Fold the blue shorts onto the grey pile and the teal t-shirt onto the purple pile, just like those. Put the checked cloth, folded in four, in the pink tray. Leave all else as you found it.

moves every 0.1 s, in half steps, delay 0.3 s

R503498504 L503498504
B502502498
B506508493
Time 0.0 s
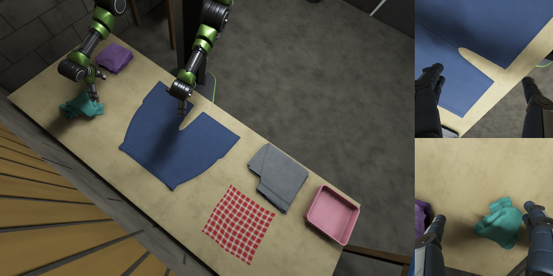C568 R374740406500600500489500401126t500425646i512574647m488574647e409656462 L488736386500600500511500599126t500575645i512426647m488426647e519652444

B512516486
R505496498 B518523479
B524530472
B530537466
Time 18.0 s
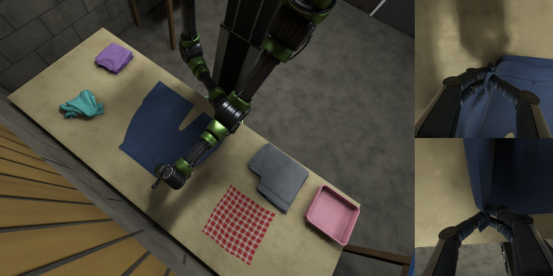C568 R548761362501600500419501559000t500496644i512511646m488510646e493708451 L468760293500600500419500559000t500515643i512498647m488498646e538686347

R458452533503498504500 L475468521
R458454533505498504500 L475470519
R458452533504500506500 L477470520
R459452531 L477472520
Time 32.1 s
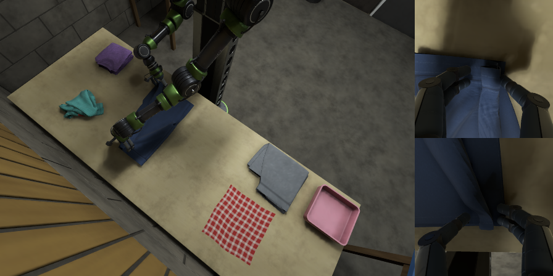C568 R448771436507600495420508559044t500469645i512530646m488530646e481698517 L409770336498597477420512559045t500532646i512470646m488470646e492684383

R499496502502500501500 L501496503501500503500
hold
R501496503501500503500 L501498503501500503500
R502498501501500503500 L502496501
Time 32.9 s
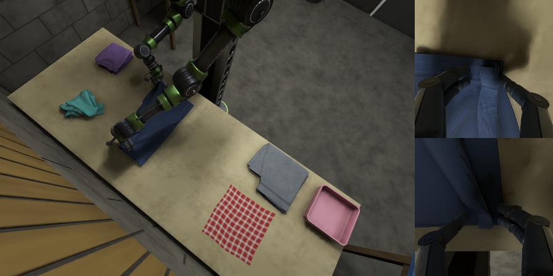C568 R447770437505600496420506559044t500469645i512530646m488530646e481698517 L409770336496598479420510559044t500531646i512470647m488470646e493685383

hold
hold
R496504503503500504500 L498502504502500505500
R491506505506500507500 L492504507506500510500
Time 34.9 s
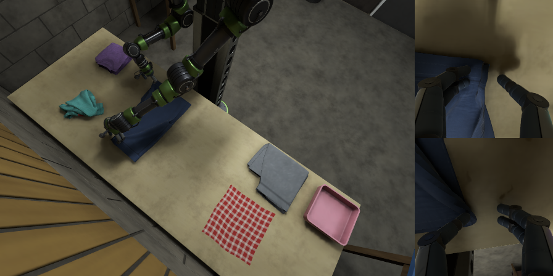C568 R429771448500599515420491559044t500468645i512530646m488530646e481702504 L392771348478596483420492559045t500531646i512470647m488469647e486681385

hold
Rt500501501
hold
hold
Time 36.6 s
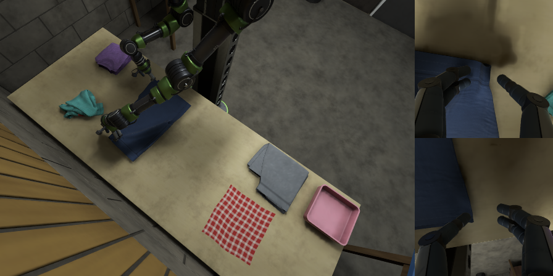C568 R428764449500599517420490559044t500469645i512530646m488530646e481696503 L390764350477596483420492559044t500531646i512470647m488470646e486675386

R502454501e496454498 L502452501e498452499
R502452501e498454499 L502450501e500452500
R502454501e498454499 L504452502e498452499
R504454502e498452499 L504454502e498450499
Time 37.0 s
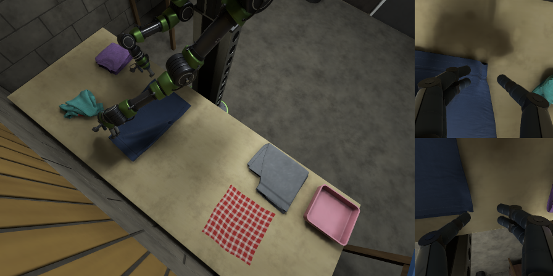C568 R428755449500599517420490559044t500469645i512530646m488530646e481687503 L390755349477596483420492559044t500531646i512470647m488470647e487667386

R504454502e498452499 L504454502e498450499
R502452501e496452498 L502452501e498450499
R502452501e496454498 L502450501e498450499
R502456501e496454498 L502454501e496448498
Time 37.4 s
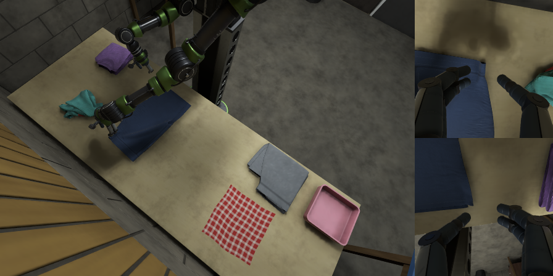C568 R428747449500599517420490559044t500469645i512530646m488530646e481679503 L390747350477596483420492559044t500531646i512470647m488470647e487659386

R502464501e496454498 L502464501e489442495
Re496468498 L504478502e489454495
Le493474497
hold
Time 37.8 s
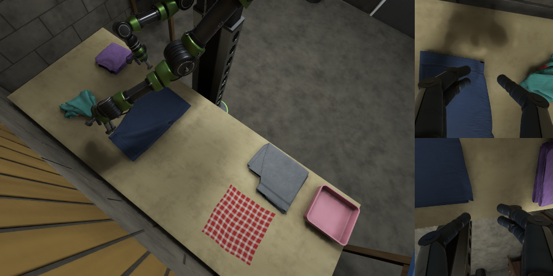C568 R428740449500599517420490559044t500469645i512530646m488530646e481673503 L390739350477596483420492559044t500531646i512470647m488470647e487652386

hold
hold
hold
R502498496498494499500t500493500i500507500m500507500 L516496503498506499500t500506500i500494500m500493500
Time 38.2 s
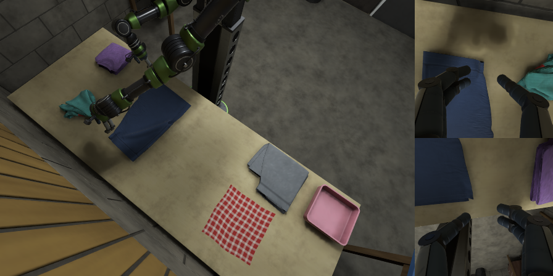C568 R428738449500599517420490559044t500469645i512530646m488530646e481669503 L390737350477596483420492559044t500531646i512470647m488470647e485647386

R499498488496486500500t500484500i500516500m500515500 L531498506495514496500t500515500i500485500m500485500
R494500480494476499500m500515500 L553498509493524492500t500515500i500485500m500485500
R493500472491470500500i500510500 L567498514493532488500
R492502470491466500500 L576500516491536487500
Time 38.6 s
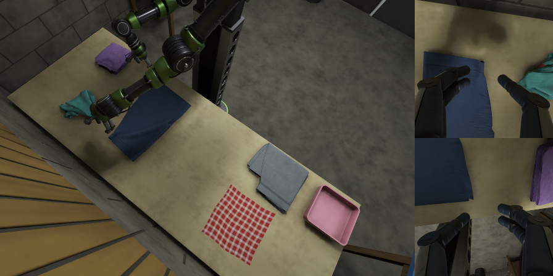C568 R428737448499599516418490557057t500462646i512536646m488536646e480669503 L392737350478596483422493562055t500537646i512465647m488465647e488649387

R490502469489464499500 L579500515492538485500
R490502469489464499500 L579500515492538485500
R490502469489464499500 L579500515492538485500
R489504466491462500500 L576504516493538486500
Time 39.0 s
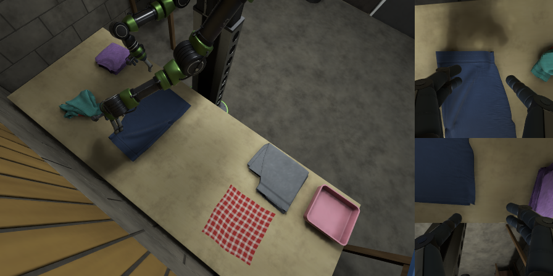C568 R426738443497599510409493540075t500453645i512545646m488546646e476671501 L404737352481596482436502577075t500547646i512455647m488455647e498658391

R492508465491460500500 L576508516495540487500
R493512463492460503500 L576512518497540488500
R496514463492460503500 L576518518499540488500
R496516463494460504500 L576520518501540487500
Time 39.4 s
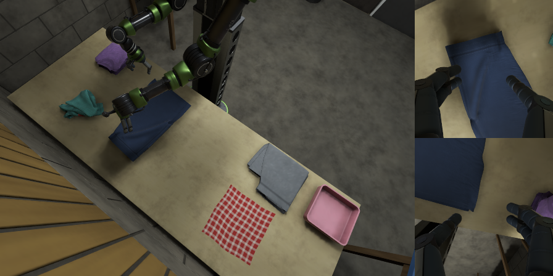C568 R424739436495600503402495518076t500453645i512546646m488546646e470672498 L418738355484597481457510590075t500547646i512454647m488455647e506663394

R496516463494460504500 L574520517501540487500
R496516463495460502500 L573518519501540487500
R494516462494458504500 L573520519501540489500
R496516463494458504500 L573520519501540489500
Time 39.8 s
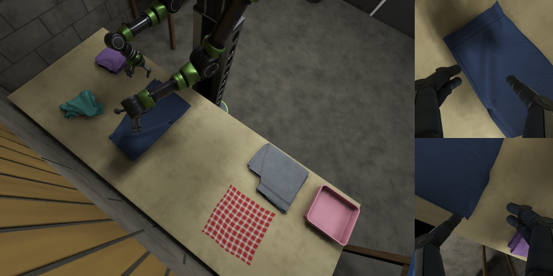C568 R422742430493600498400493493076t500453645i512546646m488546646e465673494 L431741358487598485481513597075t500547646i512454647m488455647e512666396

R496518463494458504500 L573520519501540489500
R498520462497460501500 L565522522502540490500
R501524461502460501500 L554526526502540490500
R504528458504462500500 L544530528504540491500
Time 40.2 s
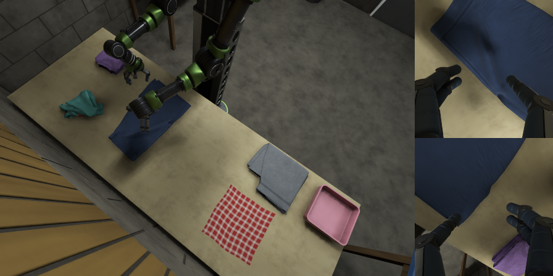C568 R421745423493599493406491468076t500453645i512546646m488546646e460674489 L444745361490599488506513599075t500547646i512454647m488455647e518669399

R504530458504462500500 L542530529504542491500
R504530460505462498500 L541530530504542491500
R504530460507460499500 L541530530504542491500
R505536461507462499500 L538538531504540491500
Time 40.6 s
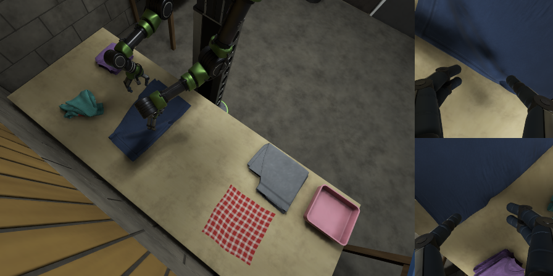C568 R421750415494600493416491447076t500453645i512546646m488546646e454675482 L452750366492599492531510594075t500547646i512454647m488455647e520670401

R505544461508466497500 L533546529507538490500
R506550468509474495500 L523550522507530490500
R505548476510482494500 L513548515508524493500
R504532486 L506532510
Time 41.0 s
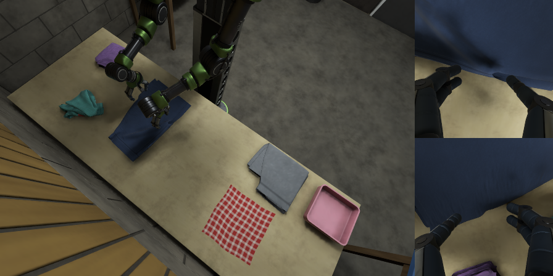C568 R422757408497600496430495428076t500453645i512546646m488546646e449674471 L459757371496600497554505584075t500547646i512454647m488455647e520670402

hold
R502502501500498500500 L503502504
hold
L503498504500500500500
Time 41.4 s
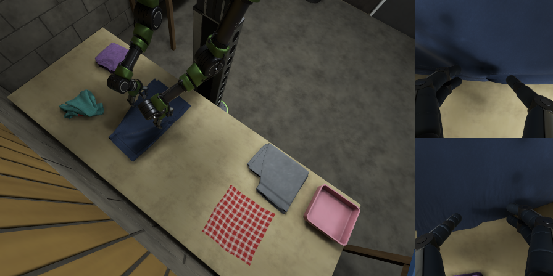C568 R422764404500600500436500423076t500453645i512546646m488546646e445672462 L461764373500600501563500578075t500547646i512454647m488455647e516669400

R502498501
hold
L500500500
L499500502
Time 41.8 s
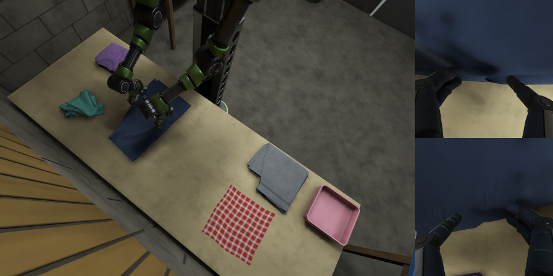C568 R423764405500600500437500422076t500453645i512546646m488546646e445672462 L461763373500600500563500578075t500547646i512454647m488455647e516669400

hold
hold
hold
hold
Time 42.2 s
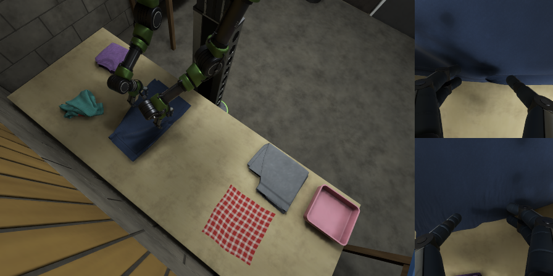C568 R422764404500600500437500423076t500453645i512546646m488546646e445672462 L461764373500600501563500578075t500547646i512454647m488455647e515668400

R502504501 L503502499
R503508499 L503508499
R504516497 L502516496
R502520496 L502520496
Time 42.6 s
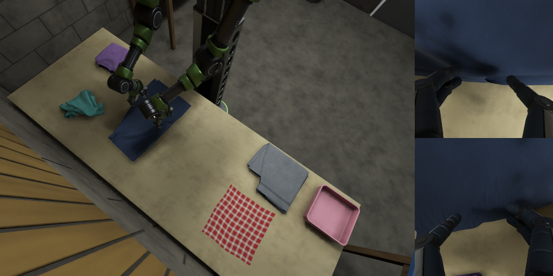C568 R422764405500600500437500423076t500453645i512546646m488546646e445672462 L461764373500600501563500578075t500547646i512454647m488455647e515668400

R504524497 L502524496
R504524497 L504526497
R504524497 L502524496
R503524499 L502524496
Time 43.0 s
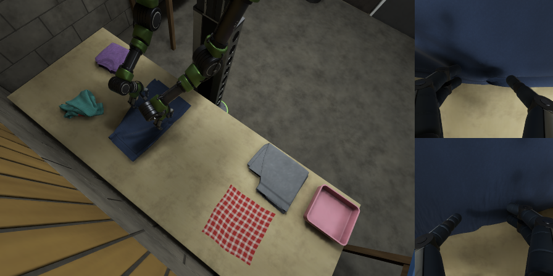C568 R423767404500600500437500423076t500453645i512546646m488546646e445671460 L461767373500600501563500578075t500547646i512454647m488455647e514668398

R502520501 L503520499
R500514500 L502514501
R500508500 Lm500499500
L503504504
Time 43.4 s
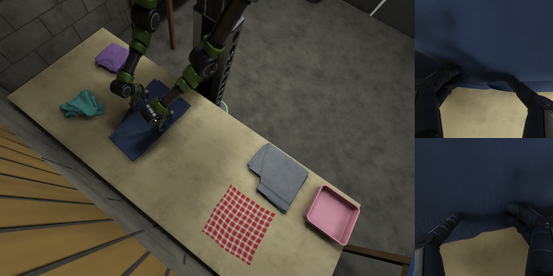C568 R423772403500600500437500423076t500453645i512546646m488546646e443670456 L461772372500600501563500578075t500547646i512454647m488455647e509665395

L504502502
hold
hold
R502502501497500501500t500505500i500495500m500495500 L504504502500500500500t500496500i500505500m500505500
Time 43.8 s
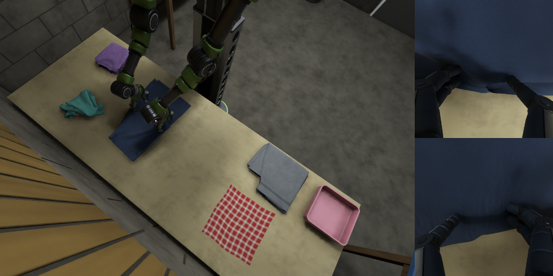C568 R423773403500600500437500423076t500453645i512546646m488546646e442670455 L461773372499600500563500577076t500547646i512454647m488454647e508665395

R502506501 L504504502497500501500
R504506502497500501500t500505500i500495500m500494500 L504504502t500495500i500505500m500505500
Rt500505500i500495500m500495500 Lt500495500i500505500m500505500
Rt500505500i500495500m500495500 Lt500495500i500505500m500505500
Rt500505500i500495500m500495500 L504502502t500495500i500505500m500505500
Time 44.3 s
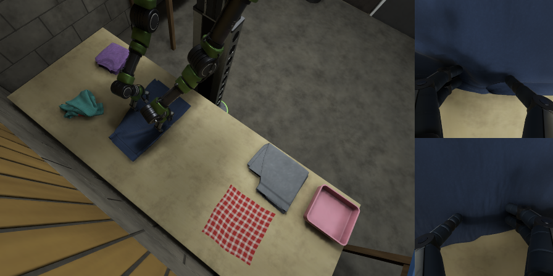C568 R423773403499600499437499423070t500455645i512543646m488543646e443670456 L461773372499600499563502577070t500544646i512458647m488456646e509665396

Rt500505500i500495500m500495500 Lt500495500i500505500m500505500
Rt500505500i500495500m500495500 Lt500495500i500505500m500505500
R501504503t500505500i500495500m500495500 Lt500495500i500505500m500505501
Rt500505500i500495500m500495500 Lt500495500i500505500m500505501
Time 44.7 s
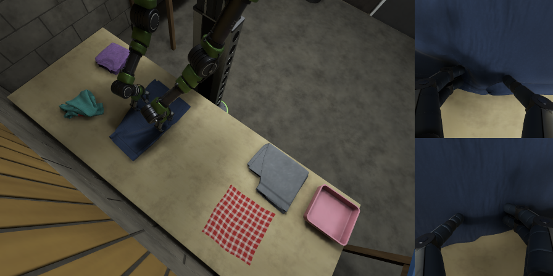C568 R423773403499600499437499423065t500458645i512540646m488539646e443670456 L461773372499600499563502577063t500540646i512461647m488459646e509665395

Ri500495500m500495500 Lt500495500i500505500m500505500
Rt500505500i500495500m500495500 Lt500495500i500505500m500505500
Rt500500501i500495500m500495500 Lt500494500i500505500m500505500
Ri500495500m500495500 Li500505500m500505500
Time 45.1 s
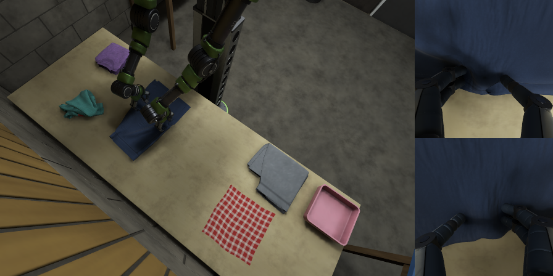C568 R423773403499600499437499423058t500460645i512536646m488535646e443670456 L461773372499600498563502577055t500535646i512465647m488462647e509665395

Rt500499500i500495500m500495500 Lt500494500i500505500m500505500
Ri500495500m500495500 Lt500494500i500506500m500505500
Ri500495500m500495500 Lt500494499m500505500
Ri500495500m500495500 Lt500494499i500506499m500505500
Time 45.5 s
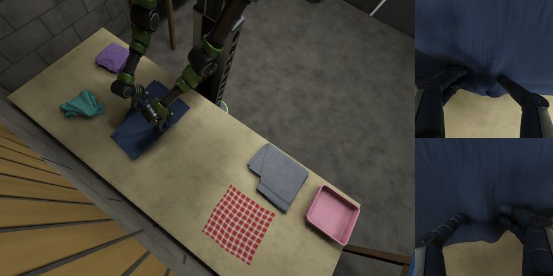C568 R423773403499600499437499423055t500460646i512532646m488531646e443670456 L461773372499600499563502577047t500531646i512468647m488465646e509665395

Ri500495500m500495500 Lt500494499i500506499m500505500
Ri500495500m500495500 Lt500495500i500506500m500505500
Ri500495500m500495500 Lt500495500i500505500m500505500
Ri500495500m500495500 Lt500495500i500505500m500505500
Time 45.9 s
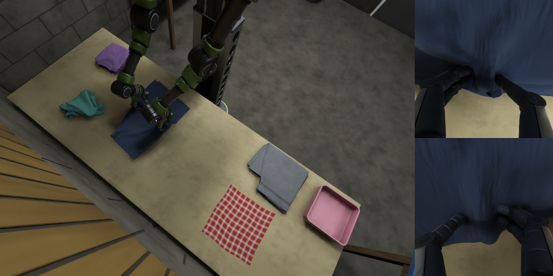C568 R423773403499600499437499423051t500460645i512528646m488527647e443670456 L460773372499600499563502577038t500525645i512472647m488469646e509665395

Ri500495500m500495500 Lt500495500i500506500m500505500
Ri500495500m500495500 Lt500495500i500506500m500505500
Ri500495500m500495500 Lt500494500i500506500m500505500
Ri500495500m500495500 Lt500494499i500507499m500505500
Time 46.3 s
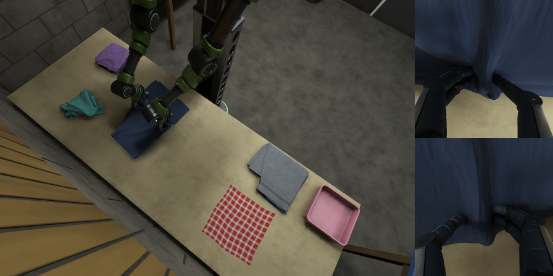C568 R423773403499600499437498423047t500460645i512524646m488523647e443670456 L460773372499600498563502577030t500521646i512476647m488472646e509665395

Ri500495500m500495500 Lt500494499i500507499m500505500
Ri500495500m500495500 Lt500494499i500506499m500505500
Ri500495500m500495500 Lt500495500i500506500m500505500
Ri500495500m500495500 Lt500495500i500506500
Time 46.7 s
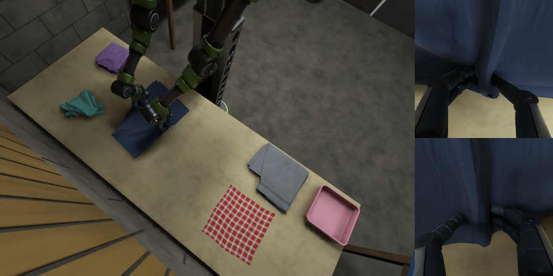C568 R423773403499600499437498423042t500460645i512519646m488519647e443670456 L460773372499600499563502577020t500516646i512481647m488476646e509665395

Ri500495500m500495500 Lt500495500i500506500m500505500
Ri500495500m500495500 Li500507499m500505500
Ri500495500m500495500 Lt500499499i500502499m500505500
Ri500495500m500494500 Lm500506500
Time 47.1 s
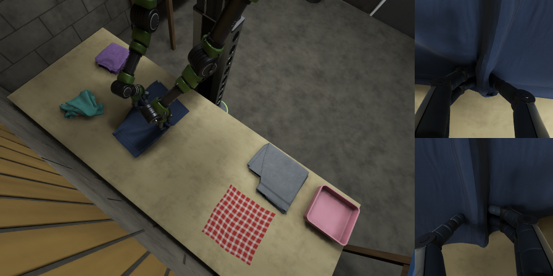C568 R423773403499600499437498423038t500460645i512515647m488514647e443670456 L460773372499600499563502577014t500513646i512484648m488479647e509665395

Ri500495500m500494500 Lm500506500
Ri500495500m500494500 Lm500506499
Ri500495500m500494500 Lt500495498i500504499m500504499
Ri500495500m500494500 Lt500486494i500511496m500511496
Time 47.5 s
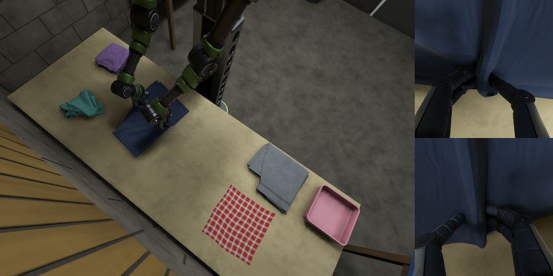C568 R423773403499600499437498423033t500460645i512510647m488509647e443670456 L460773372499600499563502577013t500513646i512484647m488482647e509665395

Ri500495500m500494500 Lt500478489i500517493m500517493
Ri500495500 Lt500477487i500518492m500518492
Rt500501500i500499499m500498499
Rt500512499i500493497m500492496
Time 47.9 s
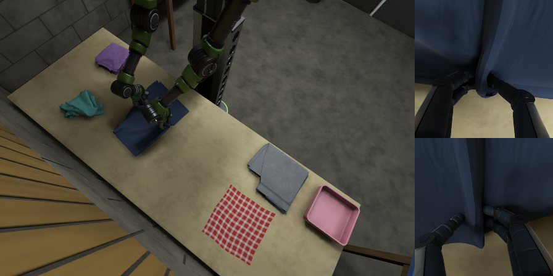C568 R423773403499600499437498423027t500460645i512505647m488503647e443670456 L461773372499600499563502577005t500509644i512488646m488486646e509665395

Rt500522496i500487493m500486492 Lt500480489
Rt500527493i500483491m500483490
Rt500522493i500485492m500486492
Rt500519494i500487494m500489494
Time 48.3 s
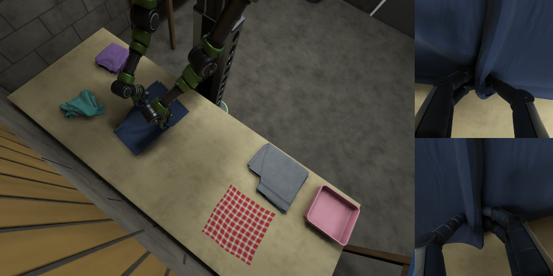C568 R423773403500600499437499423012t500468644i512498644m488496644e443670456 L461773372499600499563502577004t500509644i512489645m488487645e509665396

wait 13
R499500502500500500500 L504500502
R500498500503500499500
L504500502
hold
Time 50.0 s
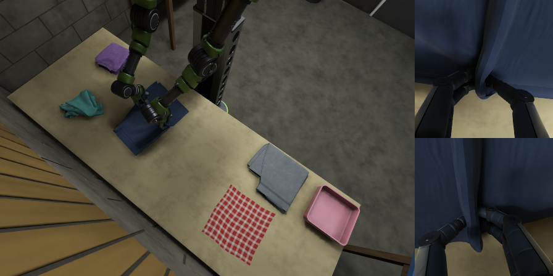C568 R423773403500600499437499423004t500472643i512494643m488493643e443670456 L461773372499600499563502577004t500509644i512489645m488487645e509665396

R501500503t500519495
hold
hold
Rt500519494
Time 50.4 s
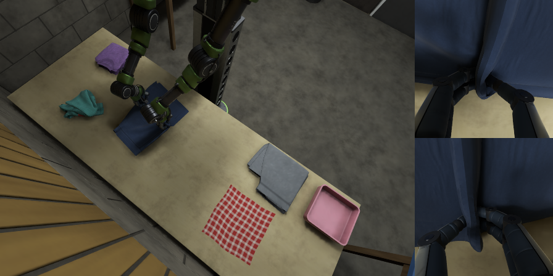C568 R423773403500600500437500423003t500473643i512493643m488493642e442670455 L461773372499600499563502577004t500509644i512489645m488487645e509665396

hold
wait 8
R500490500496500503500 L504490502499500502500
R498476499494498504500 L504476502496498505500
R497458496489498508500 L504458502492498507500
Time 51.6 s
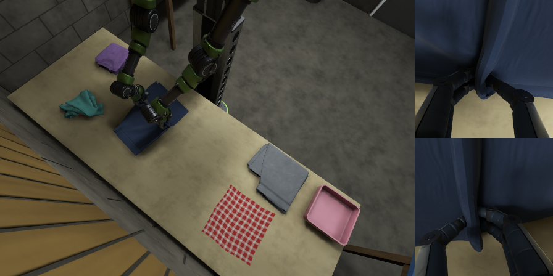C568 R423773403500600500437500423003t500473644i512494643m488493643e442670455 L461773372499600499563502577004t500509644i512489645m488487645e509665396

R496442494487498509500 L503444504488498507500
R496434494486498511500 L505436504487498509500
R494430493485498513500 L503434504486498511500
R491432491485498513500 L501436498486498511500
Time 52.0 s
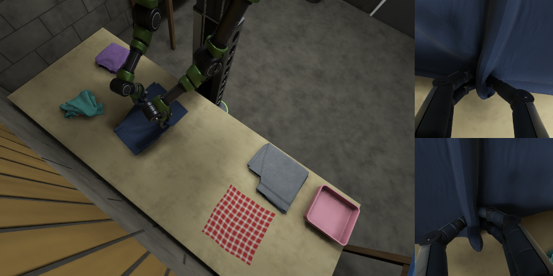C568 R422767402497600495437494422003t500473644i512494643m488493643e446672462 L461767372495600495562507578003t500508644i512489645m488487645e518669401

R490434489485498513500 L496436494483498512500
R489434486483498512500 L495438491483498512500
R490434484483498512500 L495438491483498512500
R491434487483498512500t500519494 L495438491485498513500
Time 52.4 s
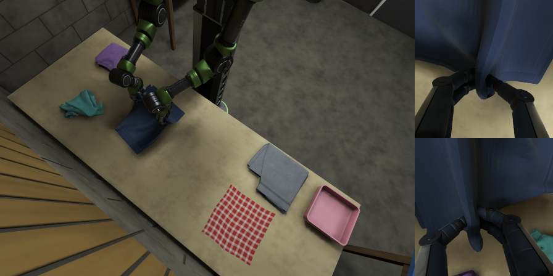C568 R421755400489598486439482423003t500473644i512494643m488493643e450674471 L460755371489598486561518578003t500508644i512488645m488487645e527673408

R491434487484498515500 L494438490483498512500
R489436486484498515500 L494436490483498512500
R489436486484498515500 L495438491483498512500
R489436486483498512500 L494438489484498515500
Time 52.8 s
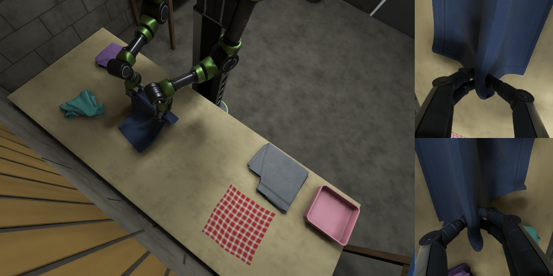C568 R418743397482595476442470424003t500474644i512494643m488493643e452674476 L459744369482595476558530576003t500508643i512488645m488487645e534674411

R488434483483498512500 L494438489485498513500
R488436483486498511500 L489438486485498513500
R486436482487498509500 L488438483487498509500
R485436480487500509500 L487440481487500509500
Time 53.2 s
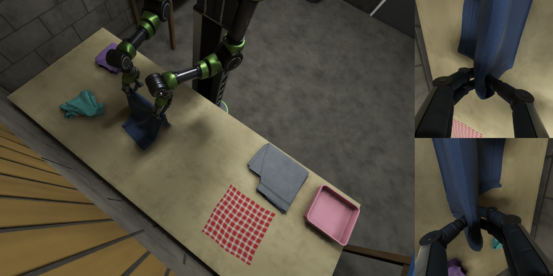C568 R416732394475591466446458427003t500474644i512494644m488494643e454675480 L458733367474591467554542573003t500508643i512488646m488487645e538674414

R485436480487500509500 L487440481487500509500
R485436480489500510500 L487440481487500509500
R485436480489500510500 L487438481487500509500
R485436480487500509500 L487438481487500509500
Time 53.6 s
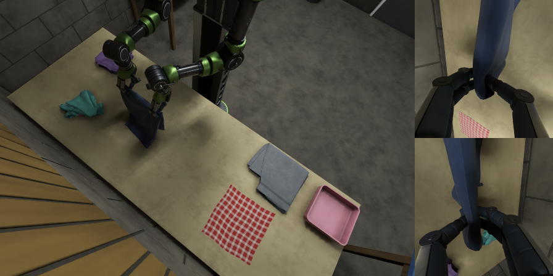C568 R413720390470586459449449431003t500474644i512494644m488494643e454675480 L455723363469586460551550570003t500508643i512488646m488487645e539675414

R485438480487500509500 L487438481487500509500
R487438481487500509500 L487440481487500509500
R485438480489500510500 L485440480487500509500
R485436480489500510500 L485440480487500509500
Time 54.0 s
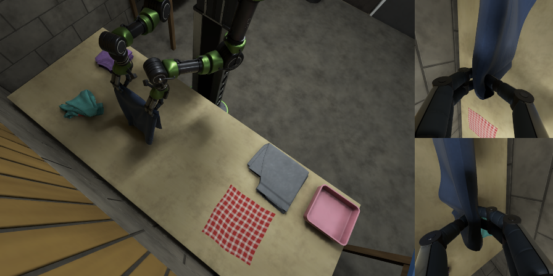C568 R410709386466581453452441435003t500474644i512494644m488494643e453675479 L452712359465581454548558566003t500507643i512488646m488487646e538674414

R485438480487500509500 L487440481487498509500
R488448483488500507500 L490448484488498507500
R492462489490500506500 L492460489490500506500
R495476496 L496476494
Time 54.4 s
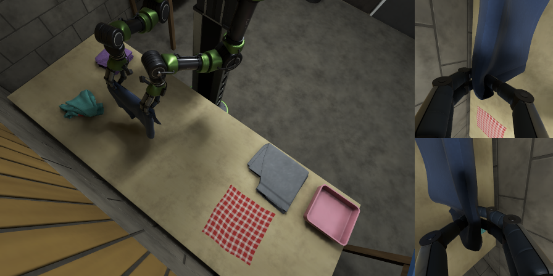C568 R407698382461575447456434439003t500474644i512494644m488494643e452674476 L449701355460575447544566561003t500507643i512488646m488487646e536674413

hold
R502496501499500502500 L502496501
R502498501
hold
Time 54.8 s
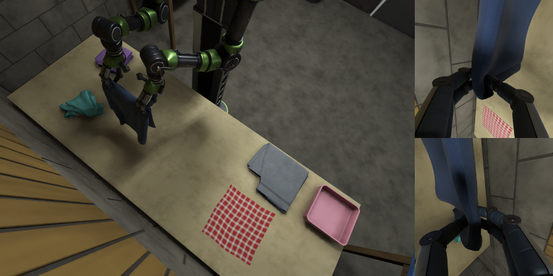C568 R406693380459572444457431442003t500474644i512494644m488494644e452674475 L448696354458572445543569558003t500507643i512488646m488486646e535674413

hold
hold
R501498503
R500496504 L504498502
